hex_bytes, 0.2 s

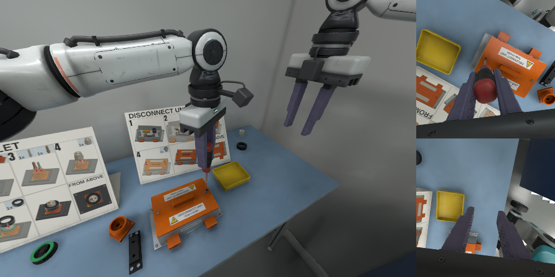R 243 186 330, 1 100 0, 44 0 -90, 42. L -6 270 290, 0 100 1, -49 0 -87, 29. Base. Camera 1344, 0 57 82, 100 0 0

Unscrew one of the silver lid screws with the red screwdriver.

800800800800800800ACC7FB8027FE807806DAFFFF800800800
